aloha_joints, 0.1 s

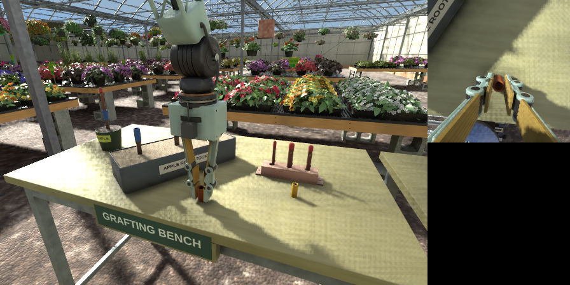R joints 9 50 102 0 29 -9, 810 -124 831, 0 0 -100, 0 -100 0, 21. Torso joints 147. Camera 335 -364 1173, 86 37 -36, 39 -92 -2
[0.158, 0.868, 1.774, 0.001, 0.500, -0.162, 0.12, 0.147]

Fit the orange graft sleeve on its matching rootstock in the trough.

[0.158, 0.857, 1.775, 0.001, 0.509, -0.162, 0.00, 0.147]
